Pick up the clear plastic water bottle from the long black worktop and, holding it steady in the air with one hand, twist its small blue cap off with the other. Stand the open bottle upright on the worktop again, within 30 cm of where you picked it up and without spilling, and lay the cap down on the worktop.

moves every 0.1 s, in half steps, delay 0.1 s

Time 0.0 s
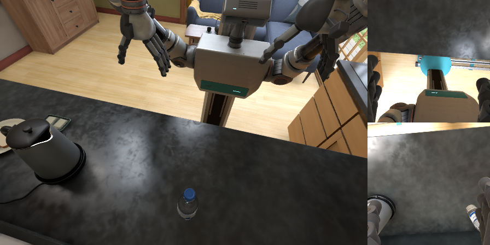C551 R472578372500600500597500475126t500425645i523574647m500574647r477574647e448556443 L574561350500600500403500526126t500576645i523426647m500426647r477426647e633544393

hold
Ri500503499r500503499
Ri500511495r500511495
Ri500517491r500517491
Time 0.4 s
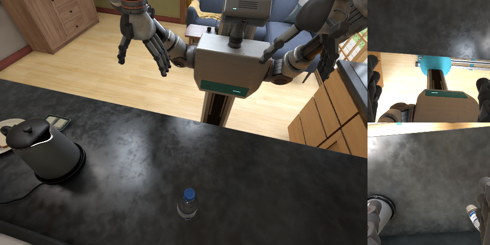C551 R472578372500600500597500475126t500425645i523575646m500574647r477575646e448556443 L574561350500600500403500526126t500576645i523426647m500426647r477426647e633544393

Ri500520489r500520489
hold
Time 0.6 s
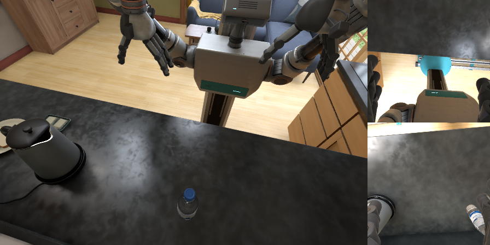C551 R472578372500600500597500475126t500425645i523585641m500574647r477585641e448556443 L574561350500600500403500526126t500576645i523426647m500426647r477426647e633544393

Ri500513491r500513491
Ri500507494r500507494
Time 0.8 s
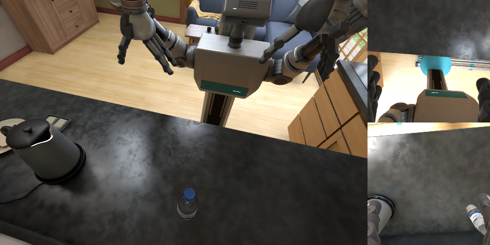C551 R472578372500600500597500475126t500424645i523596635m500574647r477596635e448556443 L574561350500600500403500526126t500576645i523426647m500426647r477426647e633544393

hold
Ri500504496r500504496
L497508495494500501500
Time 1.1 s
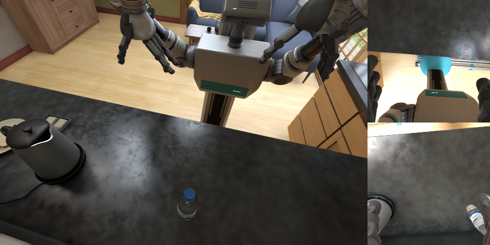C551 R472578372500600500597500475126t500424645i523599633m500574647r477599633e448556443 L574561350500600500403500526126t500576645i523426647m500426647r477426647e633544393

L495518487486500503500e525504496
Ri500502498r500502498 L491530478477502507500e539510489
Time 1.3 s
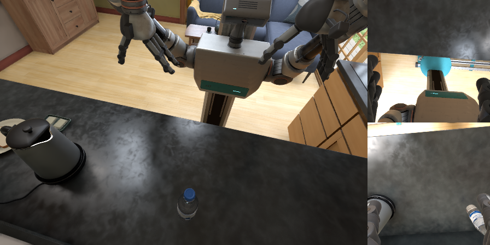C551 R472578372500600500597500475126t500424645i523599633m500574647r477599633e448556443 L574562349500600498403500525126t500576645i523426647m500426647r477426647e633544394

L484542470469504509500e548514484
L480546465464504509500e549516481
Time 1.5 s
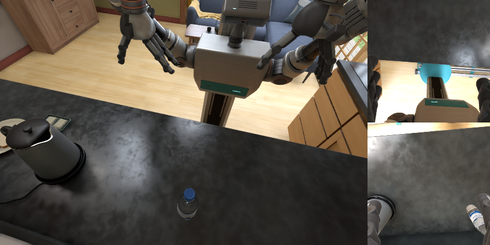C551 R472578372500600500597500475126t500424645i523599633m500574647r477599633e448556443 L573565347497599490403500526126t500576645i523426647m500426647r477426647e637545392

L480546465463504512500e548516484
Ri500503498r500503498 L480546465463504512500e545520483
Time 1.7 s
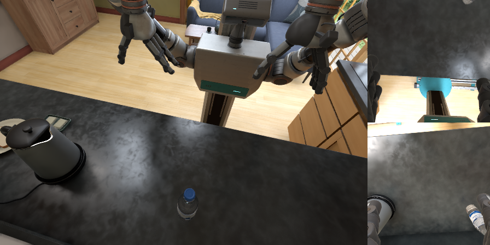C551 R473578372500600500597500475126t500424645i523598634m500574647r477598634e448556443 L570570343494597477404501528126t500576645i523426647m500426647r477426647e643547390

L481546467465504511500e539518489
Ri500504496r500504496 L480548465465504511500e535512493
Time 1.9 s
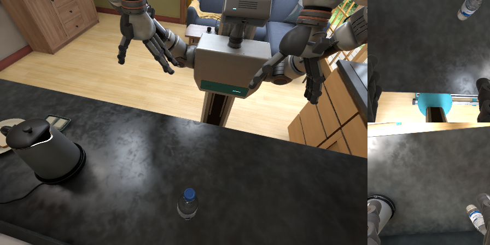C551 R472578372500600500597500475126t500424645i523597634m500574647r477597634e448556443 L568575339489593464404500529126t500576645i523426647m500426647r477426647e648549389

Ri500504496r500504496 L482548464463504512500e533518485
Ri500503497r500503497 L482548464463504512500e530522480
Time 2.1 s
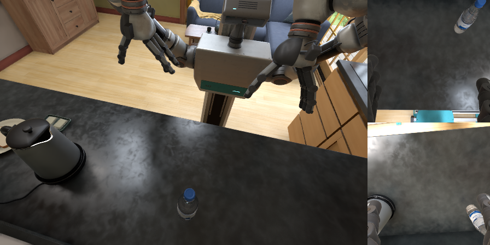C551 R472578372500600500597500475126t500424645i523600632m500574647r477600632e448556443 L566580335485586452405500530126t500576645i523426647m500426647r477426647e651550388

L481548463466506513500e525518487
L481550463466510513500
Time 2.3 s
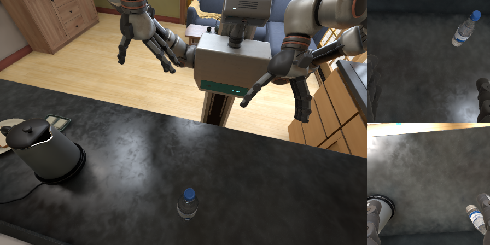C551 R472578372500600500597500475126t500424645i523602630m500574647r477602630e448556443 L563585330480578441405500532126t500576645i523426647m500426647r477426647e654553385

L482550464468512512500
L482548464471518513500
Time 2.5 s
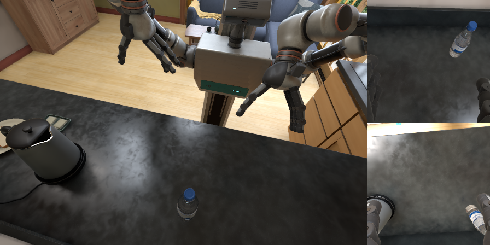C551 R472578372500600500597500475126t500424645i523602629m500574647r477602629e448556443 L561590326474569432406500535126t500576645i523426647m500426647r477426647e657554385

L483548464473522514500
L484550461477524512500
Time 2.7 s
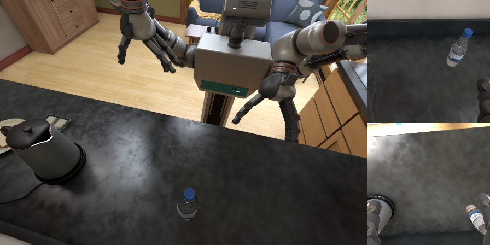C551 R472578372500600500597500475126t500424645i523602629m500574647r477602629e448556443 L559595322467559427409500541126t500576645i523426647m500426647r477426647e659557383

L483550459479528511500
L482550460481532512500e527548466
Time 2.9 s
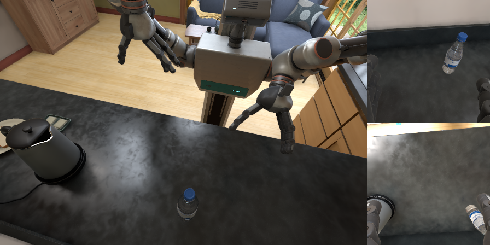C551 R472578372500600500597500475126t500424645i523602629m500574647r477602629e448556443 L556601318457551425413500550126t500576645i523426647m500426647r477426647e662560380

L482550462486532512500e526552464
L484550461486532512500e524560460
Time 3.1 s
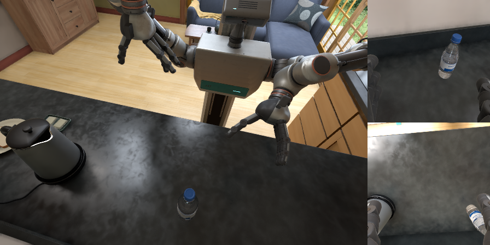C551 R472578372500600500597500475126t500424645i523602629m500574647r477602629e448556443 L554606314446543428420500560126t500576645i523426647m500426647r477426647e665566376

L483550459487532514500e522564459
L482552460489532513500
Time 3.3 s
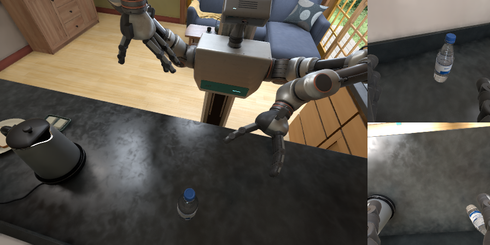C551 R472578372500600500597500475126t500424645i523602629m500574647r477602629e448556443 L552611310436537433428500569126t500576645i523426647m500426647r477426647e667572371

L482552460489532514500
L480550461490532516500
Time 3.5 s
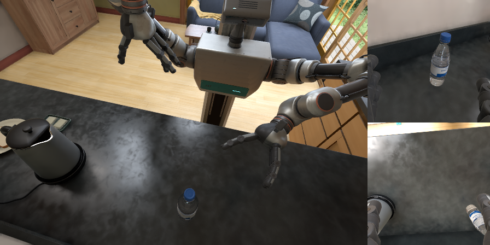C551 R473578372500600500597500475126t500424645i523602629m500574647r477602629e448556443 L549616306426531440437500578126t500576645i523426647m500426647r477426647e668578367

L480550461490534516500
L478552462490534516500
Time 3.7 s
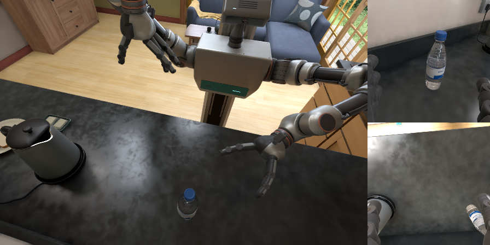C551 R472578372500600500597500475126t500424645i523602629m500574647r477602629e448556443 L546622302418524449447499585126t500576645i523426647m500426647r477426647e668584363

L475554465491532518500e470558459
L474554471493532517500e465568458
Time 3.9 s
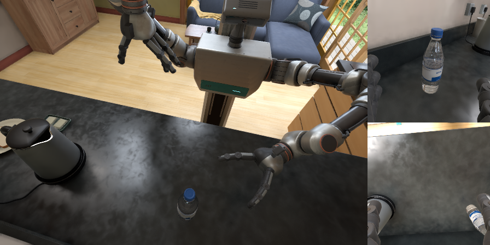C551 R473578372500600500597500475126t500424645i523602629m500574647r477602629e448556443 L544627298410517460459500591126t500576645i523426647m500426647r477426647e664588360

L472554476495532516500
L473548482497528515500
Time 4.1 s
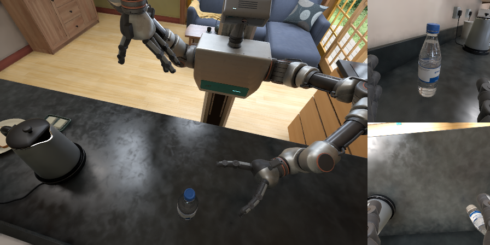C551 R472578372500600500597500475126t500424645i523602629m500574647r477602629e448556443 L541633295405510471471500596126t500576645i523426647m500426647r477426647e660595355

L475538491498522514500
L485526497498514510500
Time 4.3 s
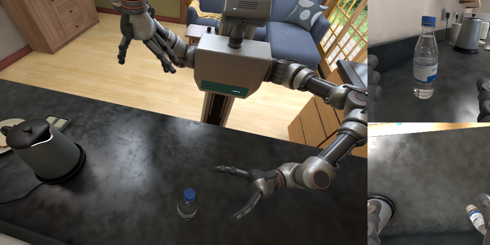C551 R473578372500600500597500475126t500424645i523602629m500574647r477602629e449556443 L538638293402505482482500598126t500576645i523426647m500426647r477426647e655602351

hold
hold
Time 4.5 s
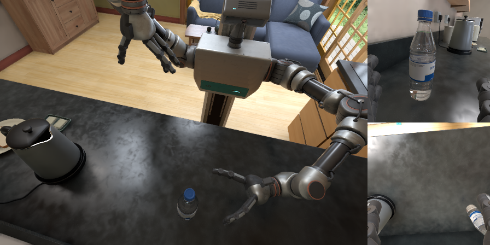C551 R472578372500600500597500475126t500424645i523602629m500574647r477602629e449556443 L536642293401501488488500599126t500576645i523426647m500426647r477426647e652606349

L500498500500500500500
hold
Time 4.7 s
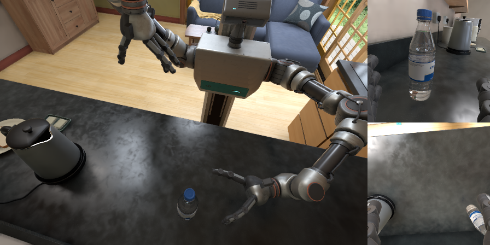C551 R472578372500600500597500475126t500424645i523602629m500574647r477602629e449556443 L536642293401500488488500599126t500576645i523426647m500426647r477426647e652607349

Lt500499500i500501500m500501500r500501500
L487508493t500494500i500506500m500506500r500506500
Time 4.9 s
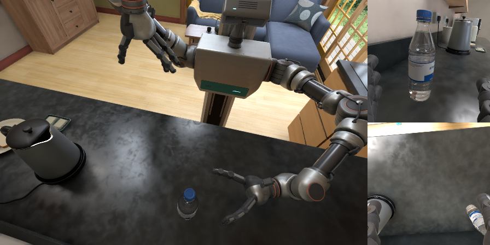C551 R472578372500600500597500475126t500424645i523602629m500574647r477602629e449556443 L536641293401500488488500599126t500576645i523426647m500426647r477426647e652607349

L466520482t500488500i500512500m500512500r500512500
L443526473t500488500i500512500m500512500r500512500
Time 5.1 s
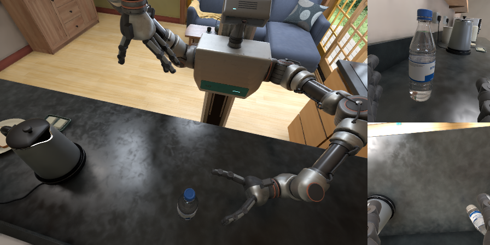C551 R473578372500600500597500475126t500424645i523602629m500574647r477602629e449556443 L535642293401500488488500599126t500574645i523428647m500428647r477428647e650607348

L425524469t500490500i500511500m500511500r500511500
L422518475t500493500i500511500m500511500r500511500
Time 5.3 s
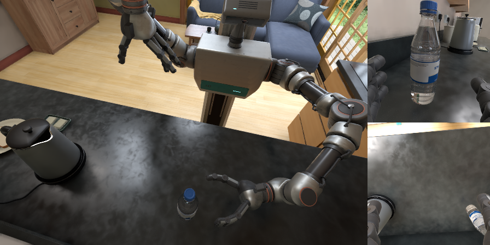C551 R473578372500600500597500475126t500424645i523602629m500574647r477602629e449556443 L529645290401500489489500599112t500566645i523437647m500437647r477437647e643610346

L429510485t500494500i500511500m500511500r500511500
L446504492t500494500i500511500m500511500r500511500
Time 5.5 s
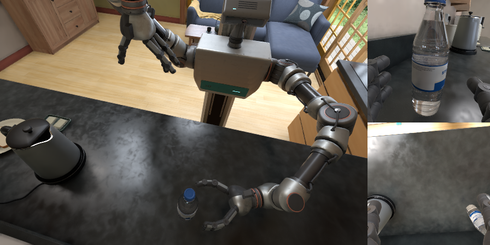C551 R472578372500600500597500475126t500424645i523602629m500574647r477602629e449556443 L520647287401500489489500599102t500562646i523442647m500442647r477442647e634613345

L461500495t500493500i500504500m500504500r500504500
L478498496t500492499i500504500m500504500r500504500
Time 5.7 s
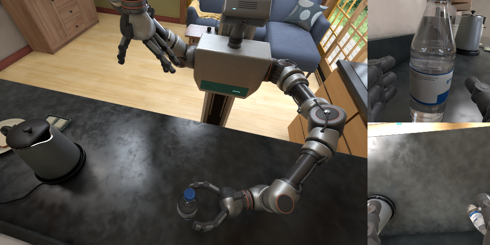C551 R472578372500600500597500475126t500424645i523602629m500574647r477602629e449556443 L513648286401500489489500599092t500559646i523449647m500449647r477449647e627615345

L492500497t500492499i500503500m500503500r500503500
Lt500499500i500502500m500502500r500502500
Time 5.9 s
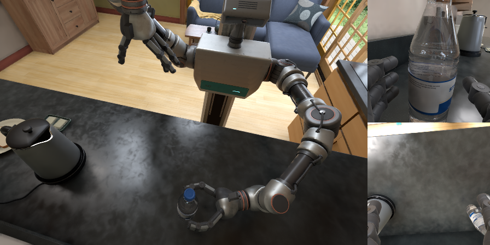C551 R472578372500600500597500475126t500424645i523602629m500574647r477602629e449556443 L511647285401500488488500599086t500555646i523451647m500451647r477451647e625615345

Lt500490501i500508500m500508500r500508500
Lt500498500i500501500m500501500r500501500
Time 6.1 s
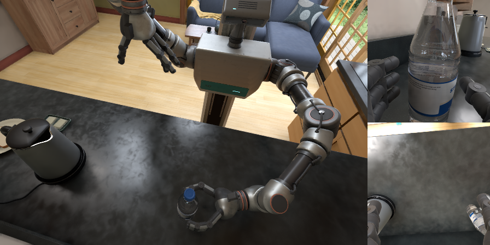C551 R472578372500600500597500475126t500424645i523602629m500574647r477602629e449556443 L511648285401500488488500599081t500551645i523453647m500453647r477453647e624615345

Lt500494500i500503500m500503500r500503500
Rt500504500m500496500 Lt500502499
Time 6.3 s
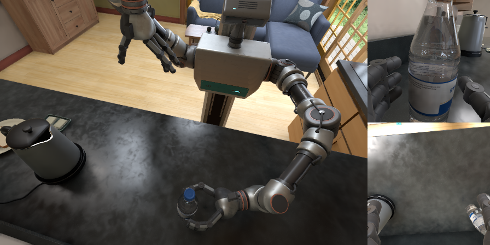C551 R472578372500600500597500475126t500424645i523602629m500574647r477602629e449556443 L511648285401500488488500599074t500548646i523456647m500456647r477456647e625615345

R500500500500502500500t500510500m500490500 Lt500497500i500505500m500505500r500505500
R500500500500504500500t500512500m500488500 L501500502
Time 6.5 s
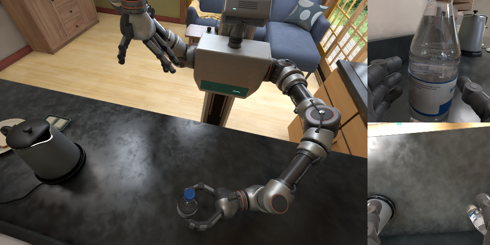C551 R472578372500600500597500474126t500426645i523602629m500571647r477602629e449556443 L511648285401500488488500599074t500548645i523456647m500456647r477456647e625615345

R500500500500504500500t500511499m500489499 Lt500495500i500505500m500505500r500505500
R500500500500504500500t500508499m500490499 Li500505500m500505500r500505500
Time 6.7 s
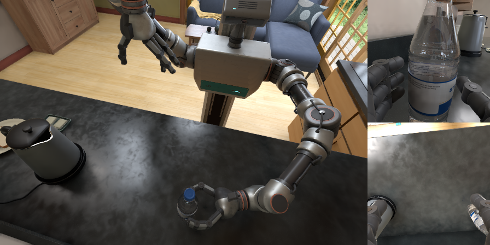C551 R472578372500600500596500473111t500434645i523602629m500563647r477602629e449556443 L511648285401500488488500599069t500546645i523460647m500460647r477460647e625615345

R500500500500504500500t500507500m500489500 Lt500496500i500505500m500505500r500505500
R500500500500506500500t500506500m500488500 Lt500496500i500505500m500505500r500505500
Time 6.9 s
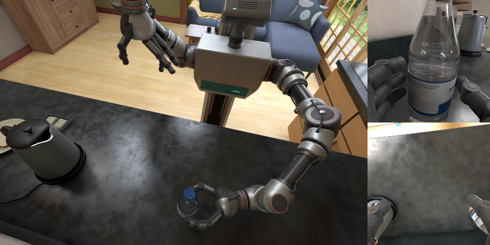C551 R472578372500600500596500471100t500439645i523602629m500557646r477602629e449556443 L511648285401500488488500599065t500544645i523462647m500462647r477462647e625615345

R500500500500506500500t500506500m500487500 Lt500496500i500505500m500505500r500505500
R500500500500504500500t500507500m500488500 Lt500495500i500505500m500505500r500505500
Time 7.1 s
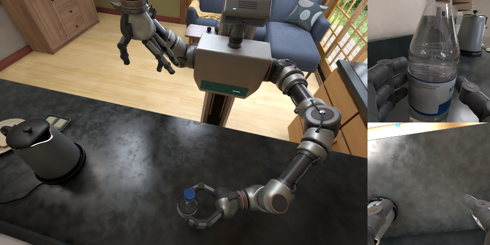C551 R472578372500600500595500469091t500442645i523602629m500550647r477602629e449556443 L511648285401500488488500599060t500543645i523465647m500465647r477465647e625615345

R500500500500504500500t500508500m500488500 Lt500501500i500505500m500505500r500505500
R500500500500504500500t500509500m500488500 Lt500495499i500502499m500502499r500502499
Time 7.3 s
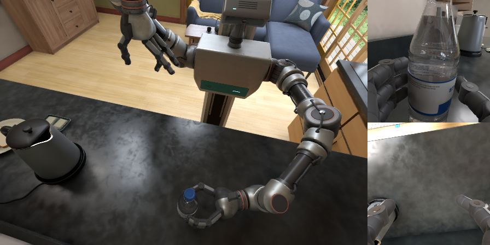C551 R472578372500600500595500468080t500445645i523602629m500543646r477602629e449556443 L511648285401500488488500599058t500542645i523466647m500466647r477466647e625615345

R500500500500504500500t500509500m500495500 Lt500487498i500505499m500505499r500505499
R500500500500504500500t500509500m500495500 Lt500480496i500508498m500508498r500507498
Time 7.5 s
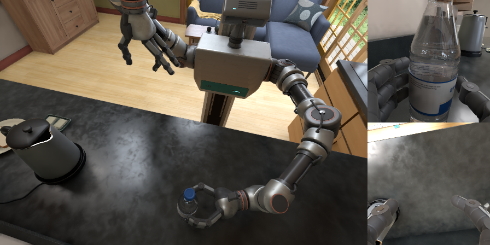C551 R472578372500600500594500466069t500450645i523602629m500536647r477602629e449555443 L511648285401500488488500599058t500543645i523467647m500467647r477467647e625615345

Rt500509500 Lr500508498
Rt500509500 Lt500481497i500510498m500510498r500510498
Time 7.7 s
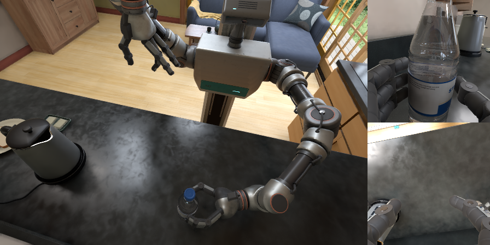C551 R472578372500600500594500465063t500454645i523602629m500535647r477602629e449555444 L511648286401500488488500599055t500540645i523467647m500467647r477467647e625615345

Rt500510500 Li500511498m500511498r500511498
Rt500502499i500499501m500493499r500499501
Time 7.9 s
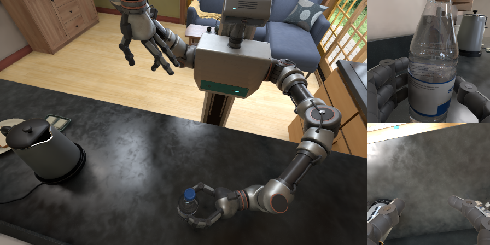C551 R472578372500600500594500465057t500459645i523602629m500534647r477602629e449555444 L511648285401500488488500599054t500539644i523467646m500467646r477467646e625615345

Rt500501500i500501500m500499500r500501500
Rt500501500e494504497 L500496500
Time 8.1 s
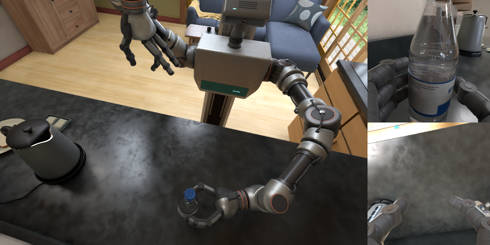C551 R473578372500600500594500465051t500462645i523602629m500531646r477602629e449555444 L511648285401500488488500599053t500539645i523468647m500468646r477468646e625615345

R501504497500504500500t500504500 L500488500500502500500
R503508492500508500500m500502500 L498472501500506500500
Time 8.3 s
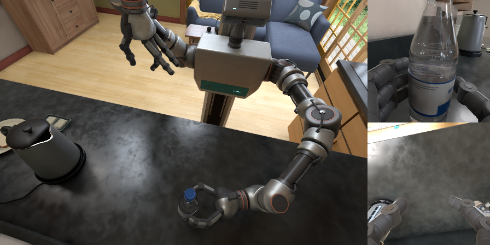C551 R472578372500600500593500464052t500462645i523603629m500532646r477603629e449556443 L511647285401500488488500599053t500539645i523468647m500468646r477468646e625615345

R504510491500510500500e498508488 L496450509500510500500
R506512490500510500500e494512485 L489438526500514500500
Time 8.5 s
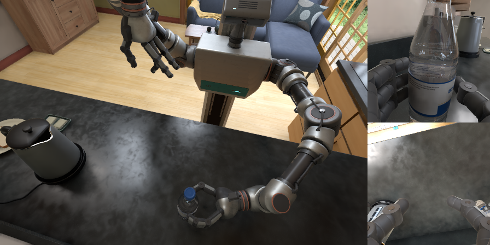C551 R473579370500600500592500461050t500464645i523601630m500532647r477601630e449556443 L510644286400500491491500600053t500539645i523468647m500468646r477468646e624613345

R506512490500510500500e495510487 L477448552500516500500
R505512488500510500500e498508488 L467462576500518500500
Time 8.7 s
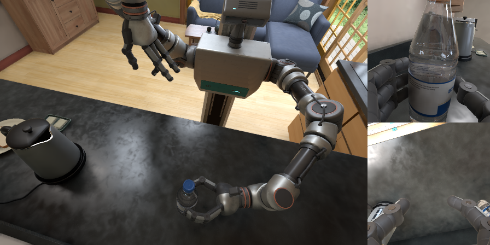C551 R473580369500600500591500458050t500465645i523601630m500533646r477601630e448557441 L509637289400500497497500600053t500539645i523468647m500468647r477468646e623609346

R505514488500510500500e498508488 L461478586500520500500
R505512488500510500500e495508487 L460490588500520500500
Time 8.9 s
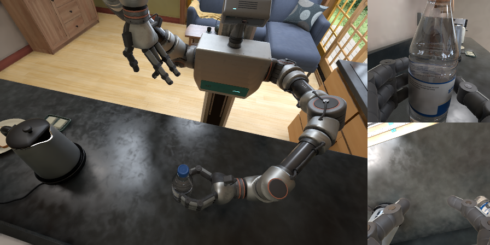C551 R474582368500600500589500454050t500465645i523601630m500533646r477601630e448558439 L505634299400501504504500600053t500539645i523468647m500468646r477468646e623605347

R505512488500510500500e495510487 L461494590501520502500
R505514488500510500500e495510487 L461494590501520502500
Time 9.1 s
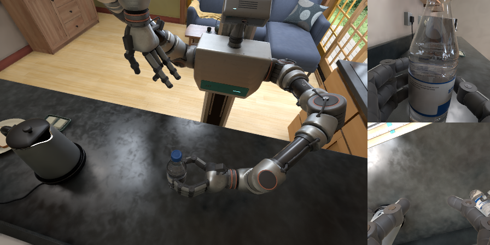C551 R475583366500600500587500451050t500465645i523601630m500533646r477601630e447559438 L500634309401501511511500599053t500539645i523468647m500468647r477468646e622603347

R505514488500510500500e497510486 L461494590500520500500
R505512488500510500500e497510486 L461492590500520500500
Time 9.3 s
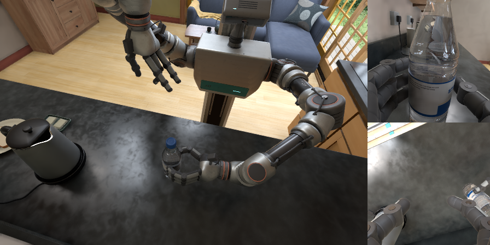C551 R475585365500600500585500447050t500465645i523601630m500533646r477601630e447560436 L496633319402500519519500598053t500539645i523468647m500468647r477468646e621602347

R505512488500508500500e497512486 L460494588500520500500
R505512488500508500500e497512486 L460494588500520500500
